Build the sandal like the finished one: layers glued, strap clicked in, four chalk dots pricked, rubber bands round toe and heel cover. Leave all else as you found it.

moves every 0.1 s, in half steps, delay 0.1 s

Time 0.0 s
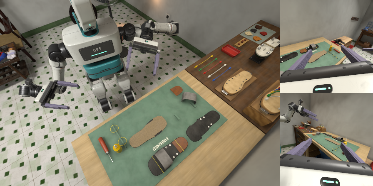C558 R400651344599507488488502401128e330706398 L493626361483529406404474509128e549642473

hold
R500496500 L500496500
R500486500e500486500 L500486500e500486500
R500472500e502470502 L500472500e500468502
R500460500e500460500 L500458500e500460500
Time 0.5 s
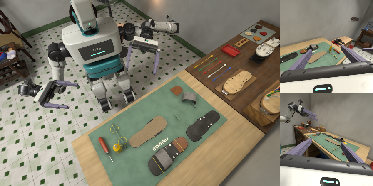C558 R400650344599507488488502401128e330705398 L493625360483529406404474509128e549641472

R500450500e497456494 L500450500e501462490
R500450500e497456494 L500452500e501460490
R500454500e498458496 L500456500e501460494
R500460500e500460502 L500460500e500460500
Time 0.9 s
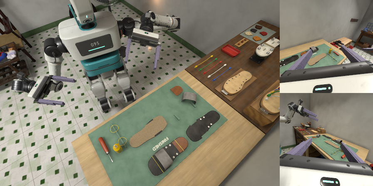C558 R400638344599507488488502401128e329695397 L493614361483529406404474509128e549633471

R500460500e500460502 L500458500e500458502
R500460500e502460502 L500460500e500458502
R500458500e502458500 L500460500e500458500
R500460500e502458502 L500460500e500456502
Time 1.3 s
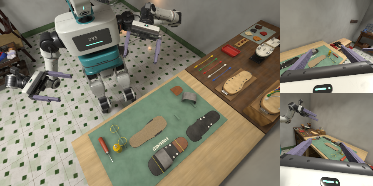C558 R400630344599507488488502401128e329686397 L493605361483529406404474509128e549623471

R500460500e500460502 L500458500e500456502
R500460500e500460500 L500458500e500460500
R500464500e502462504 L500464500e500460504
R500476500e505468511 L500478500e499460514
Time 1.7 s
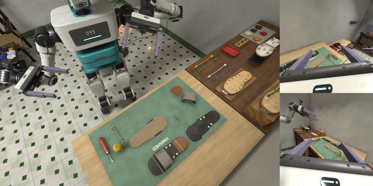C558 R400621344599507488488502401128e329677397 L493596361483529406404474509128e549614471

R500490500e505484509 L500492500e499478512
hold
hold
L500498500
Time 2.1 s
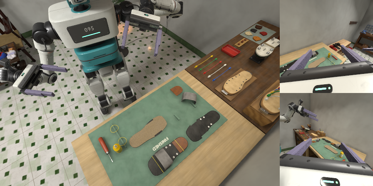C558 R400618344599507488488502401128e330673398 L493594361483529406404473509128e549609473

hold
B501500501
B507500505
B519500512
B534501520
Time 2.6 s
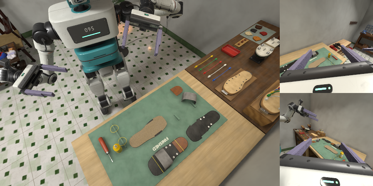C558 R400618343599507488488502401128e331673397 L493593361484529406404474509128e549609472

B546501528
R504502496 L504502496 B554501534
B559502537
B560502537
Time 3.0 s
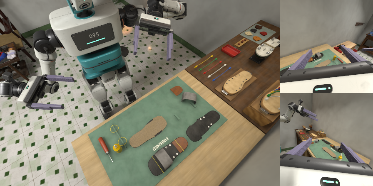C558 R417618325600507496496502400128e343673373 L508593350491529405404474501128e555609467

B558502536
B553502533
B544502528
B533501521
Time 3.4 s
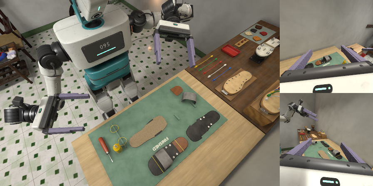C558 R442618303599507507507502400128e363673343 L530593338502529404404474490128e563609459

B519500512
R496498502 L496498502
hold
hold
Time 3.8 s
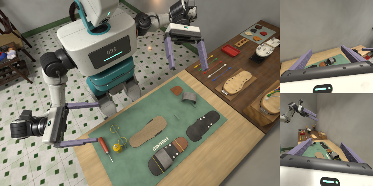C558 R452618296599507512512502401128e371673332 L539594334506529405405473486128e566609457

R500500500
hold
hold
R505526492500504504460 L520488484507496509467
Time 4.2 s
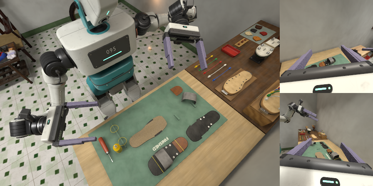C558 R451618296599507511511502401128e371673333 L538593334506529405405473486128e566609457

R510556483499510508460 L539478466516490520500
R517578473501514510460 L549482454525484531500
R517592469501516512500 L553490453531478535500
R517598467499518514460 L553496455533472535500
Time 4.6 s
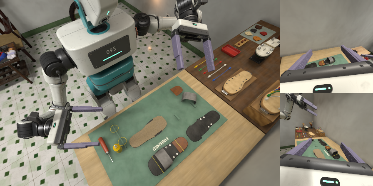C558 R453626294599511506506502400128e371675339 L544590329507538408409465479128e571611438

R517600467499520512468 L552502457533468533500
R517598469499520512500e520512560 L552508461531464533500
R515592471499518510500e523510552 L550514465531462531500
R512574475499516508500e518506540 L547524468530460527500
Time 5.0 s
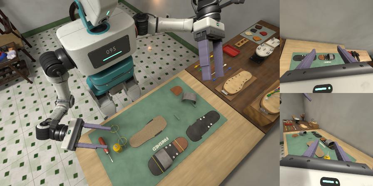C558 R457648287598519493492502400066e374678352 L555590319511562422427452451095e571602414

R508552481499512506500 L543536470530458525500e481460444
R505526490500506504500 L538556476528456523500e484462460
R502508498 L534574481526456519500e487470473
L525592488525458514500e490492477
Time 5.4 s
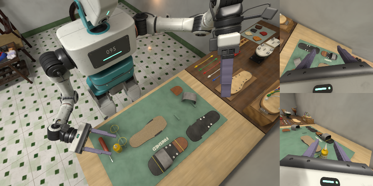C558 R459662282596524483482500402066e377679359 L564597312516581444457455422095e567593401

L519604494521460510500e493520473
L512610497519464508500
L510612499520466506500
L510610501520464504500
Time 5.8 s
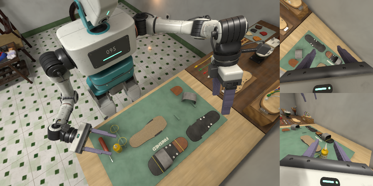C558 R460662282595524482482500402066e377679359 L570621310522593469492470405095e565596395

L510608499518464504500
L510608499518464502500
L510608499518464500500
L510606499516466498500
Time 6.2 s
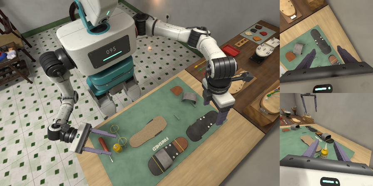C558 R460662282595524482482500402066e377679359 L572645310525596489520484403095e562603388

L510604501516466496500
L508604501517466494500
L508600499515466491500
L508580499513472491500
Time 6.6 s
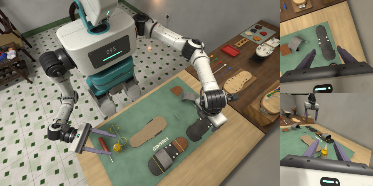C558 R460662282595524482482500402066e377679359 L574668310528596510545496411095e555612378

L506556499509482495500
L502530498504490496500
hold
hold
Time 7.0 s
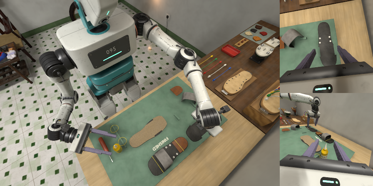C558 R460662282595524482482500402066e377679359 L575682310529593522558500419095e546616370

hold
R510522499
R520546496
R526558496
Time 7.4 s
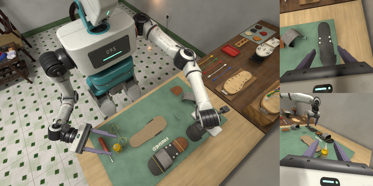C558 R460664282595524482482500402066e378679359 L575682310530593522558500419095e546616370

R526560496
R524554496
R518546496e519502510
R514536497
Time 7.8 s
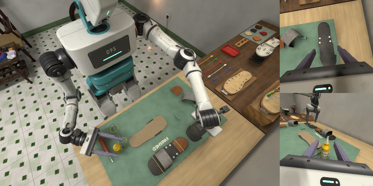C558 R466677281596524483482500402066e381680362 L575682310530593521558500419095e546616370

R512524499
R506512499
hold
hold
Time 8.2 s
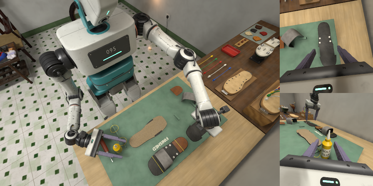C558 R469682280595524482482500402066e384680363 L575682310530593521558500419095e546616370

R500500500500500500466
hold
hold
hold
hold
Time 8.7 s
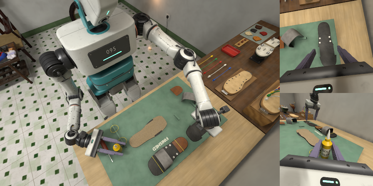C558 R469682280595524482482500402035e384680363 L575682310530593521558500419095e546616370

hold
hold
R500500500500500500496
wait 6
R500474500
R500452500502500500500
R504452504514502499500
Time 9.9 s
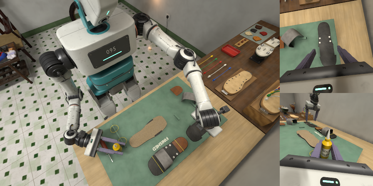C558 R469680280596524482482500402035e383680363 L575682310530593521558500419095e546616370

R507464507528504499500
R511478509536504499500e514504481
R513488509538504500500e518504482
R515494511544504500500e516502483
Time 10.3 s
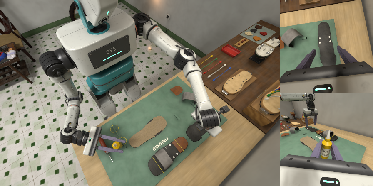C558 R470672282595527486479522405035e384680359 L575682310530593521558500419095e546616370

R515496513550506501500e516502481
R517502514554506501500e520502482
R519504514556508503500e522502482
R517506514556508505500e522502484
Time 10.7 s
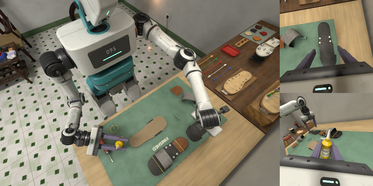C558 R474672284595532493475556421035e388681355 L575681310530593521558500419095e546616370

R515506513554510505500
R517506514554510505500
R517506514556510505500
R517504514556510507500
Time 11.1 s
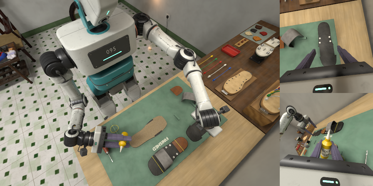C558 R477673287593537500469579447035e393681351 L575682310530593521558500419095e546616370

R515506515553510509500e529500487
R515504513553512509500
R517504514553512511500
R517506514553512511500
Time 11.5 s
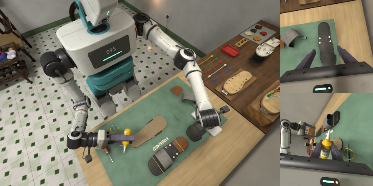C558 R481674291591540510460591492035e399681348 L575682310530593521558500419095e546616370

R517504516553512511500
R517504516553512513500e517496486
R517504514553514515500e506496480
R515504513553514515500e494496477
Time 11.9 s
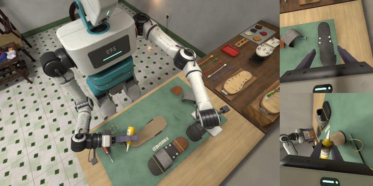C558 R485675294588543518453582532035e404680345 L575681310530593521558500419095e546616370

R515504513553514515500e494496477
R515504513551514517500e504496480
R515504515551514517500e500496480
R517504514548514519500e504496480
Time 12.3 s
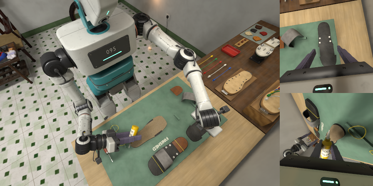C558 R488676297585545527450557565035e404679341 L575682310530593521558500419095e546616370

R513504511546512518500e502496480
R511502511537510514500e494496481
R507502507527508511500e495496487
R504500504514504505500
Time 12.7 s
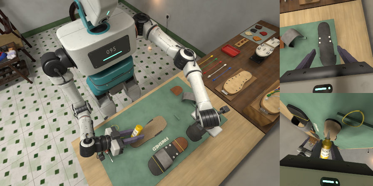C558 R491677299582545534450530582035e403679336 L575682310530593521558500419095e546616370

hold
R500500500500500500500
hold
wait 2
R510516505
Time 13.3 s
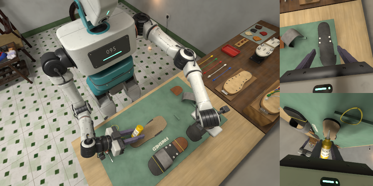C558 R492677300582545535451523584035e403678336 L575682310530593521558500419095e546616370

R519532508
R515532511
R507524513
R508512525
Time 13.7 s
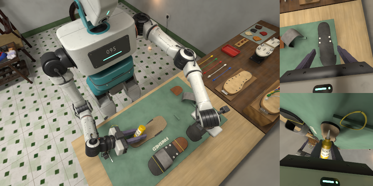C558 R494683302582545535451523584035e404679338 L575682310530593521558500419095e546616370

R517502536
R528500539
R537500536
R541500532
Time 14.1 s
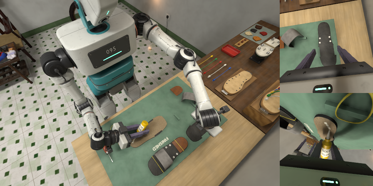C558 R499684309582546535451523584035e404680343 L575681310530593521558500419095e546616370

R539498530e526500521
R539498530e524500520
R539500532e509500509
R537500534e496502502
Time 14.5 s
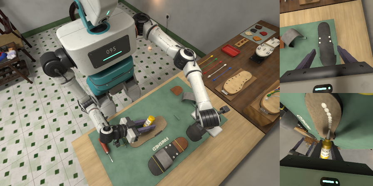C558 R508684316582546535451523584035e409680347 L575682310530593521558500419095e546616370

R535500535e500500504
R535500535e502500502
R537500534e499500494
R539498532e497500488
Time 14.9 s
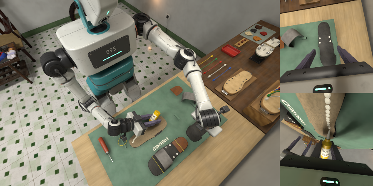C558 R515684322582546535451523584035e409680347 L575681310530593521558500419095e546616370

R539498532e501498486
R539498530e511498495
R540500528e515496493
R544500526e515494487
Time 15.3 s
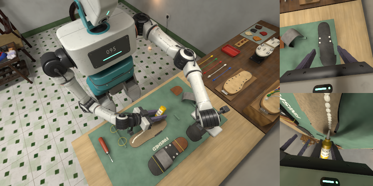C558 R524684329582546535451523584035e410679345 L575682310530593521558500419095e546616370

R544498520e521494488
R544498504
R540500486
R527500468
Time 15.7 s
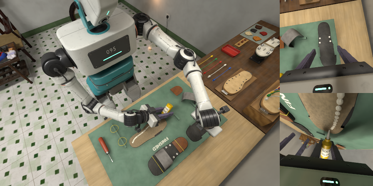C558 R535684333582546535451523584035e416678342 L575682310530593521558500419095e546616370

R510498457
R490498455
R474500457
R463502464
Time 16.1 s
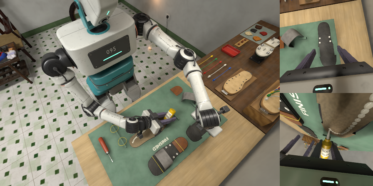C558 R536684324582546535451523584035e419676337 L575682310530593521558500419095e546616370

R461500466
R461500470
R459500470
R459500470
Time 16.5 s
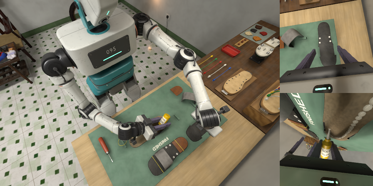C558 R527684317582546535451523584035e413676333 L575682310530593521558500419095e546616370

R459500470
R458500474
R456500476
R454500476e474502500
